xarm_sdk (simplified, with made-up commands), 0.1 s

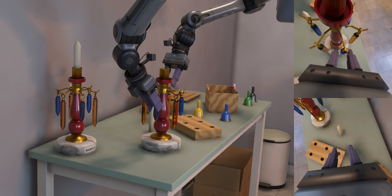R 492 -210 176, 15 54 -83, 97 -26 0, 36. L 441 148 164, -32 -51 -80, -84 53 0, 29. Base. Camera 21 1584 518, 29 -93 -22, -95 -31 4
right.set_servo_cartesian([492.5, -210.4, 175.5, 179.9, -34.3, 75.2])
right.set_gripper_position(323)
left.set_servo_cartesian([440.8, 147.7, 164.2, -179.9, -36.9, -122.4])
left.set_gripper_position(263)
base.move(0.0, 0.0, 0.0)

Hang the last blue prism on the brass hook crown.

right.set_servo_cartesian([492.2, -210.4, 175.4, 179.9, -34.3, 75.2])
left.set_servo_cartesian([440.8, 147.7, 164.3, -180.0, -37.0, -122.2])
left.set_gripper_position(323)
base.move(0.0, 0.2, 0.0)
